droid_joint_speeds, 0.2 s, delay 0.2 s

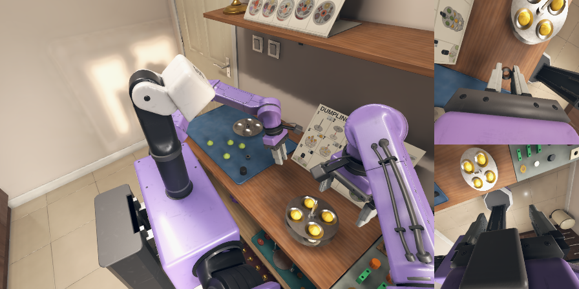R joints 152 54 67 112 0 -131 103, 369 -209 397, 0 0 -100, 0 -100 0, 94. L joints 119 50 70 117 87 79 -28, 459 108 215, 12 -28 -95, -92 -39 0, 22. Torso joints 766. Base. Camera 22 -379 863, 27 71 -66, 90 -43 -10

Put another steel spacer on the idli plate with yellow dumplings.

[0.00, 0.00, 0.00, 0.00, 0.00, 0.00, 0.00, 0.00, -0.02, -0.77, 0.13, -0.36, -0.09, -0.04, 0.90, 1.00, 0.000, 0.000, 0.000, 0.00]
